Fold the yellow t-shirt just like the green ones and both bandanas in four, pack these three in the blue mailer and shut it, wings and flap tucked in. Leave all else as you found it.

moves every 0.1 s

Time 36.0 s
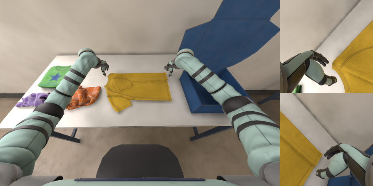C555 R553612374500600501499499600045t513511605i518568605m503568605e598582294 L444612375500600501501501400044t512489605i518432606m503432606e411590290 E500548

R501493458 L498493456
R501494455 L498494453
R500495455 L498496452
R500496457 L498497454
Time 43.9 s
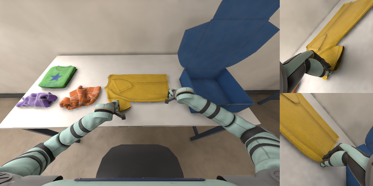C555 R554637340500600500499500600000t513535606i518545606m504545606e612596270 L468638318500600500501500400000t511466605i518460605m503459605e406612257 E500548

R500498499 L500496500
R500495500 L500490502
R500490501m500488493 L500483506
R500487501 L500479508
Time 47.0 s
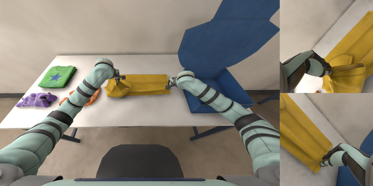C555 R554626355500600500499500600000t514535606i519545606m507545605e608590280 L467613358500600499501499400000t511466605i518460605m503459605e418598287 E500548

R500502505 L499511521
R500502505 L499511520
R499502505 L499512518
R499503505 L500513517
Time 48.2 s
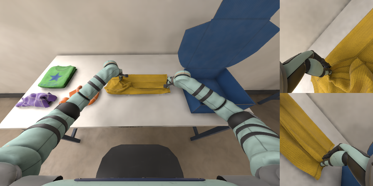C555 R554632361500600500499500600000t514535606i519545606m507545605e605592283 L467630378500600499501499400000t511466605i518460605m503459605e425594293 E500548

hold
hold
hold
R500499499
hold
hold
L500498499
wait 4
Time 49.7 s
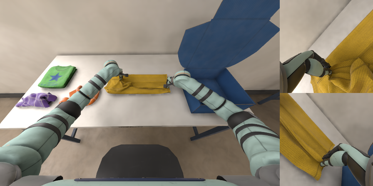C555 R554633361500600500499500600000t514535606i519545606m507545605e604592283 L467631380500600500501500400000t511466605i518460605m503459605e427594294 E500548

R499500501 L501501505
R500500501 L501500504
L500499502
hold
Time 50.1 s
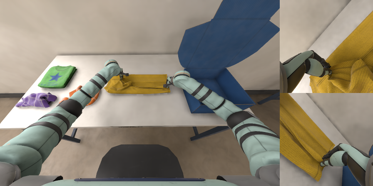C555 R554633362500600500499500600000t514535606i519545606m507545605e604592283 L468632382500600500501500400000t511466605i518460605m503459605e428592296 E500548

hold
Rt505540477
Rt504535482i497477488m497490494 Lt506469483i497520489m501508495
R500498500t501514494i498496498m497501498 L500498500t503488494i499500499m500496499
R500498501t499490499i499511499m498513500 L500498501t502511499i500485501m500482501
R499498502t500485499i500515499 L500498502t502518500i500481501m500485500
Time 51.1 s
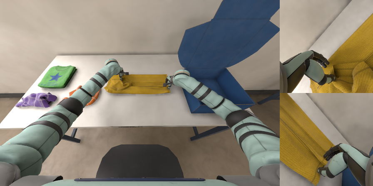C555 R554633364500600500499500600033t513516604i518562605m503562605e603591284 L468631384500600500501500400033t513484604i518438605m504439605e429591297 E500548

R500498501 L499497502
R499498501t500501500 L499498502
R499498501 L500498501i500501501
R500498501 L500498500
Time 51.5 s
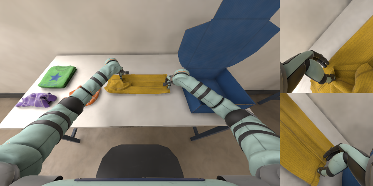C555 R553633365500600500499500600032t513517605i518561605m503562605e603591285 L467631385500600500501500400032t513483604i518438605m504438605e430590298 E500548

hold
hold
hold
R499490499 L498489500
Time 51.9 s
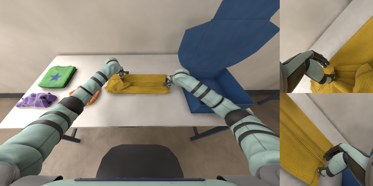C555 R554633365500600500499500600031t513517604i518561605m503562605e602591285 L468631386500600500501500400032t513483604i518439606m504438605e430590298 E500548

R499480499 L495478501
R499471499 L490470501
R498465498 L483466501e487486505
R495465493 L476467499
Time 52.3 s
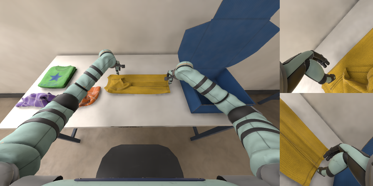C555 R553620365500600500499500600031t513517604i518561605m503562605e604587287 L462618387500600500501500400032t513483604i518439606m504438605e426586299 E500548

R493469487 L469471497
R490472480 L461476495
R488477475e505492502 L457481493
R489484477 L462487494
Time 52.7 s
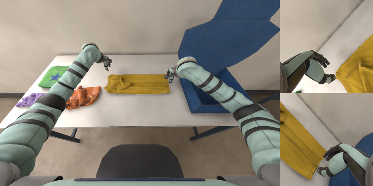C555 R549609356500600501499499600031t513517604i518561605m503562605e606583288 L445609385500600500501500400032t513483604i518439606m504438605e415583297 E500548

R492490483 L472493495
R496494491 L485496497
hold
L500498499
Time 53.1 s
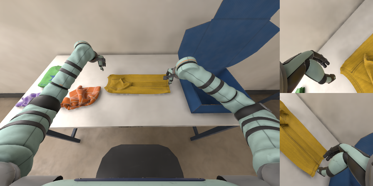C555 R547607353500600500499500600031t513517604i518561605m503562605e607582288 L439608384500600500501500400032t513483604i518439606m504438605e411583295 E500548

hold
L502499498
R500498498 L509499496
L518499494
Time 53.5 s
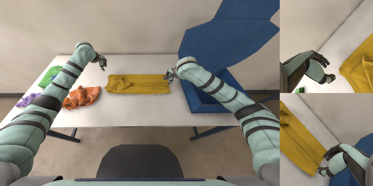C555 R547607353500600500499500600031t513517604i518561605m503562605e607582288 L441608383500600500501500400032t513483604i518439606m504438605e411583295 E500548

L528501491
L534503489
L536505489
L537509489
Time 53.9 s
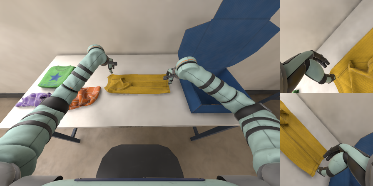C555 R547607353500600500499500600031t513517604i518561605m503562605e607582288 L457610379500600500501500400032t513483604i518439606m504438605e417586296 E500548

L534512489
L529514490
L524515491
L519517492
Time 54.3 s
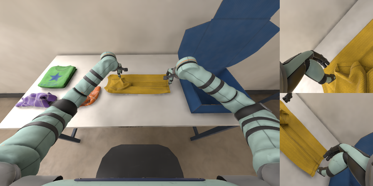C555 R547607353500600500499500600031t513517604i518561605m503562605e607582288 L469618375500600500501500400032t513483604i518439606m504438605e423591295 E500548

L514519493
L509520494
L506524495
L504526496
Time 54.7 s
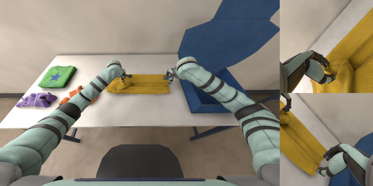C555 R547607353500600500499500600031t513517604i518561605m503562605e607582288 L473628373500600500501500400032t513483604i518439606m504438605e426595293 E500548

L502522497
L501517498
L500508499
hold
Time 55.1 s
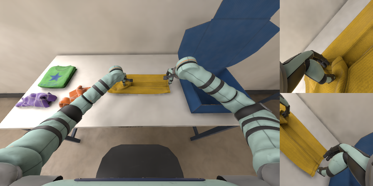C555 R547607353500600500499500600031t513517604i518561605m503562605e607582288 L474635373500600500501500400032t513483604i518439606m504438605e427597291 E500548

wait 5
L499498499
hold
hold
hold
Lt500495500i500506500m500505500
hold
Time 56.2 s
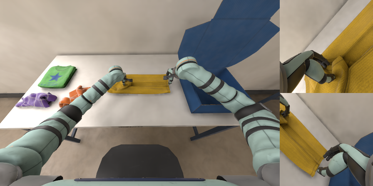C555 R547607353500600500499500600031t513517604i518561605m503562605e607582288 L474635373500600500501500400027t513481604i518442606m504441605e427597291 E500548

Li500507500m500505500
Lt500496500i500507500m500505500
Li500507500m500505500
Lt499496500i500507499m500505500
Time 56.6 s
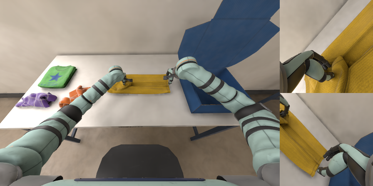C555 R547607353500600500499500600031t513517604i518561605m503562605e607582288 L474635373500600500501500400015t513476604i518450606m504447605e427597291 E500548

Lt499496500i500507499m500505500
Lt500496500i500506500m500505500
Lt500496500i500505500m500505500
Lt500496500i500506499m500505500
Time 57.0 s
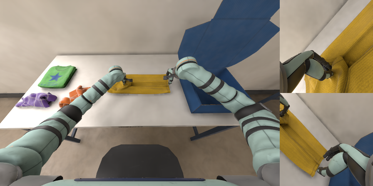C555 R547607353500600500499500600031t513517604i518561605m503562605e607582288 L474635373500600500501500400006t513472604i518456606m504452606e427597291 E500548

Lt500496500i500506498m500506500
Lt500495500m500506500
Lt500495500m500506500
Lt500494499m500505499
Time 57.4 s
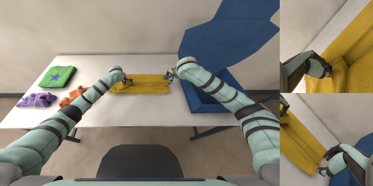C555 R547607353500600500499500600031t513517604i518561605m503562605e607582288 L474635373500600500501500400000t512468605i518460605m504460606e427597291 E500548

Lt501493499
Lt501494500
Lt501494500
Lt501492499
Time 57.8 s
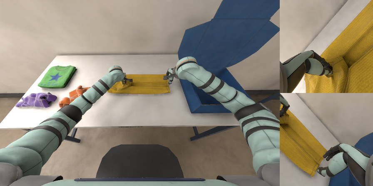C555 R547607353500600500499500600031t513517604i518561605m503562605e607582288 L474635373500600500501500400000t512466606i519460605m504461606e427597291 E500548

Lt502484493i498507497m500505497
Lt504470485i497517491m501510494
Lt506462478i496524486m502513492
hold
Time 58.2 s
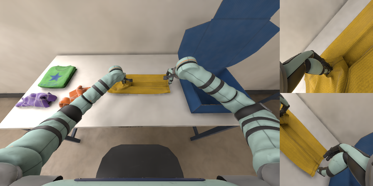C555 R547607353500600500499500600031t513517604i518561605m503562605e607582288 L474635373500600500501500400000t511459604i518462604m503461605e427597291 E500548

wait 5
Lt506469481
hold
hold
hold
Lt506469480
hold
hold
hold
hold
L500496502
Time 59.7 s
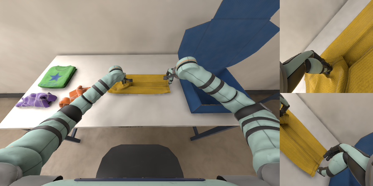C555 R547607353500600500499500600031t513517604i518561605m503562605e607582288 L474634373500600500501500400000t511457603i518461604m503462605e427597291 E500548

L500493504
L499491504
L499491504
L500492505
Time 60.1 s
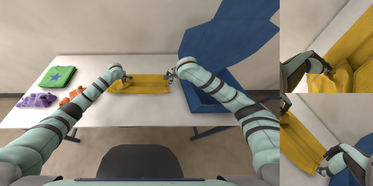C555 R547607353500600500499500600031t513517604i518561605m503562605e607582288 L474632376500600500501500400000t511457603i518461604m503462605e428595293 E500548

L500492504
L500494502
Lt501506501i500497501m500496500
Li501497501
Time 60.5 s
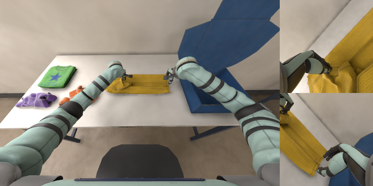C555 R547607353500600500499500600031t513517604i518561605m503562605e607582288 L474630377500600500501500400000t511460604i518459605m503460605e429594294 E500548

Lt500505500i501497501m500497501
Lt500501499i500502500m500499501
Li500502499
Lt499502500i500501500m500499501
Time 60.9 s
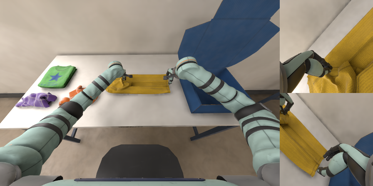C555 R547607353500600500499500600031t513517604i518561605m503562605e607582288 L474630377500600500501500400000t512461603i519459605m503460605e429594294 E500548

Lt499501500
hold
hold
Lm499498501
Li501500500
hold
Lt499501500
hold
hold
Lt499501500
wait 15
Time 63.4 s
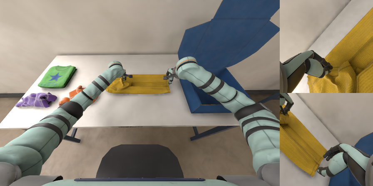C555 R547607353500600500499500600031t513517604i518561605m503562605e607582288 L474630377500600500501500400000t512461602i520458605m502460605e429594294 E500548

R492499497500497500500 L498495499500502500500t499503500i500498501m499496501
R483499494500493500500 L497491499500504500500t498511501i501491502m499489502e494494503
R476499491500489500500 L496488498500506500500t498520501i501482502m499483502e491493503
R470499489500487500500 L495486498500507500500t500520501i500481501m500485500e491494501
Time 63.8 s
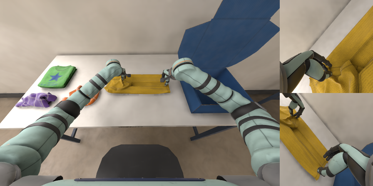C555 R539608350501600500486500599031t513517604i518561605m503562605e605583289 L472627377500600500494500400015t510474603i521446607m501447607e426593295 E500548

R465499488500485500500 L493485498500509500500i500486500m501487499
R461499487500483501500 L492484497500510500500i499494499m501493499
R460499486500482501500 L490485496500510500500t501502500i498499498
R461500486500483500500 L489486496500510500500
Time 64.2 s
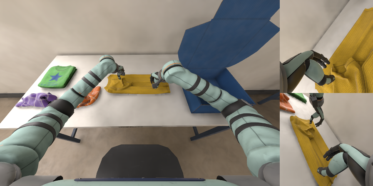C555 R522608345500600500461500592031t513517604i518561605m503562605e597585293 L469621376500600500479500402033t511484603i520438606m502438606e421590295 E500548

R461500486500483500500 L489488496500510499500i498500499m501500499
R460500486500483501500 L488490495500510499500t501500501i499500500
R460500486500483501500 L487493494500511500500t501499501
R461500485500484500500 L486495494500512500500t501499501i499501500
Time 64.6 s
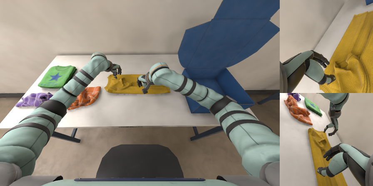C555 R505609339500600500439500579031t513517604i518561605m503562605e588586297 L463618374500600500463500407033t512483604i518438606m503438605e414588293 E500548

R460500485500485500500 L485496493500514500500
R460500486500486501500 L484495492500515500500
R460500485500486501500 L482495491500514500500
R461500485500486501500 L481496489500514500500
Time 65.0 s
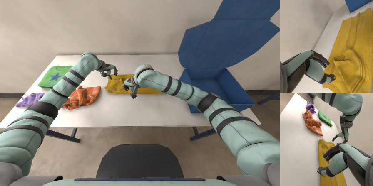C555 R487610333501600500423501564031t513517604i518561605m503562605e575586301 L456616370500600501444500417032t512483605i517439605m503438605e407587290 E500548

R460500485500486501500 L480497488499515500500
R460501485500485501500 L478497487499515500500
R460501485500485500500e466500500 L477497485500515500500
R461500485500486500500 L476496485500515500500
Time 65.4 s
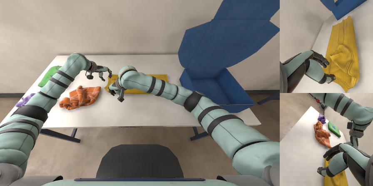C555 R469611327501600499411501545031t513517604i518561605m503562605e561586302 L446616365500600501426501433032t512483605i517439605m503438605e400586285 E500548

R460501485501486501500 L474497484499515500500
R461501485501486501500 L474498483499514500500
R464501486500487501500 L475498484500513500500
R468500488500489501500 L477498485500512500500
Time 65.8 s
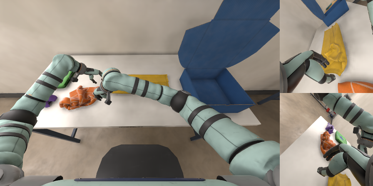C555 R454612321501600500404501528031t513517604i518561605m503562605e546583302 L436615359501600500415501448032t512483605i517439605m503438605e394584280 E500548

R474500489500491501500e477491499 L481498487499510501500
R482500492500493501500e485487502 L486499490499507501500
R492499496 L494499495
R499498498 L499497498500501500500
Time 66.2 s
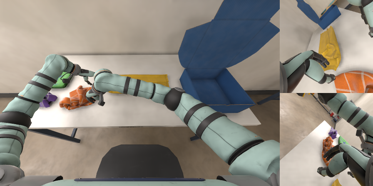C555 R445613318500600500402500517031t513517604i518561605m503562605e539579302 L429616355500600500410500457032t512483605i517439605m503438605e391583277 E500548

hold
L501498499
hold
hold
R501498500 L502498499
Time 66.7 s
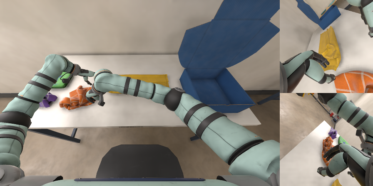C555 R445613318500600500402500518031t513517604i518561605m503562605e539579302 L429615355500600500409500458032t512483605i517439605m503438605e391583277 E500548

hold
L502498499
hold
hold
B501501499
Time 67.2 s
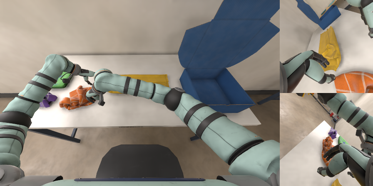C555 R445613318500600500402500518031t513517604i518561605m503562605e539579302 L429615355500600500409500457032t512483605i517439605m503438605e391583278 E500548

B508505492
B521511481
B534517469
B542521462
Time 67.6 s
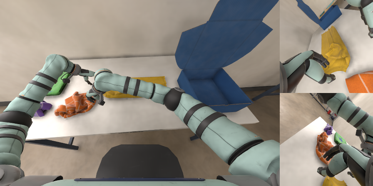C555 R444612320500600500402500518031t513517604i518561605m503562605e538579302 L429615356500600500410500457032t512483605i517439605m503438605e391583276 E500548

B544523460
B539520465
L503495495 B529515474
B514507487
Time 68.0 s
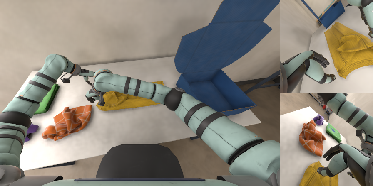C556 R445613317500600499402500518031t513517604i518561605m503562605e541579298 L430616353501600499409500457032t512483605i517439605m503438605e393582273 E500548

hold
hold
hold
hold
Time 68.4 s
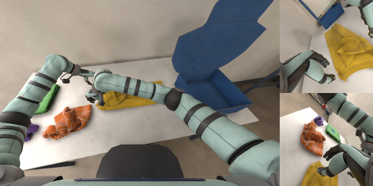C555 R444612319500600500402500518031t513517604i518561605m503562605e538579303 L429615355500600500409500458032t512483605i517439605m503438605e390583279 E500548

hold
hold
hold
hold
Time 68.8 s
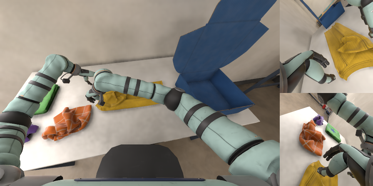C555 R445613318500600500402500518031t513517604i518561605m503562605e539579301 L430615355500600500409500457032t512483605i517439605m503438605e391583277 E500548

hold
R498503500500498500500 L501501499500501500500
R494508502500497500500e493496499 L502506501500503500500
R491514504500495500500e490492500 L503510501500505500500
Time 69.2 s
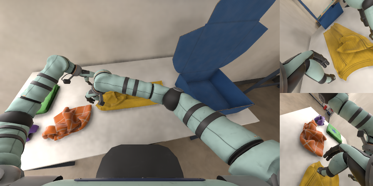C555 R443615319500600499401500515031t513517604i518561605m503562605e537579302 L430617355500600500409500459032t512483605i517439605m503438605e392583278 E500548

R490518504500493500500e487493498 L505513500500507500500
R491520503501492501500e485495496 L504516499500507501500
R493520502501493501500e486497495 L503518499501507501500
R496521501501494500500e487498494 L502519499501506500500
